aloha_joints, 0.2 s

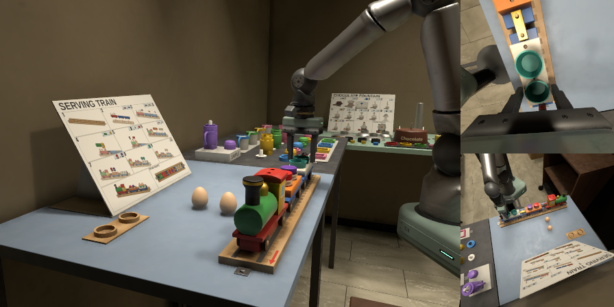R joints -5 13 -47 120 12 52 81, 356 -240 91, -1 0 -100, 77 -64 -1, 58. Torso joints 394. Camera 742 759 318, -16 -97 -20, -99 16 1
[-0.096, 0.224, -0.825, 2.103, 0.202, 0.904, 1.420, 0.53, 0.394]

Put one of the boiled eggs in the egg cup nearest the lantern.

[-0.125, 0.182, -0.837, 2.060, 0.156, 0.973, 1.470, 0.50, 0.394]
